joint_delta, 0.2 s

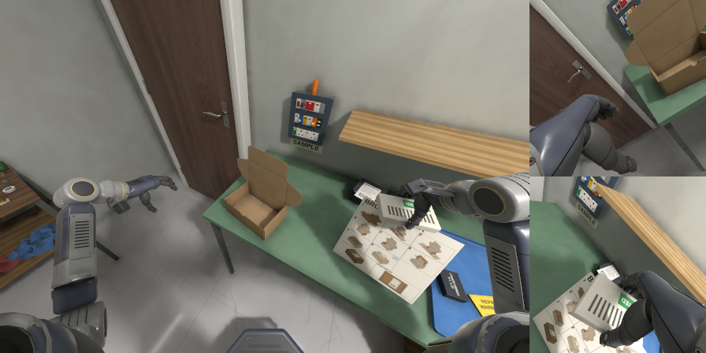R joints 80 56 -49 121 49 -104 23, 407 -387 270, 5 -2 -100, 96 -28 5, 81, tips 15 1 125, 21 96 126, 4 96 125, -13 96 121, -27 93 108. L joints 62 42 -37 83 64 -81 -44, 538 371 165, 21 -12 -97, -84 48 -24, 85, tips 15 3 124, 21 -96 126, 4 -96 126, -12 -98 122, -27 -95 107. Torso joints 581. Base. Head 0 43. Camera 116 0 668, 73 0 -68, 0 -100 0

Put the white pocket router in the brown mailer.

R436543435520479503631485t499527499i500485501m500493500r500495501l500501500 L500499500500500501499500t500500500i500500500m500500500r500500500l499497499 B500500500
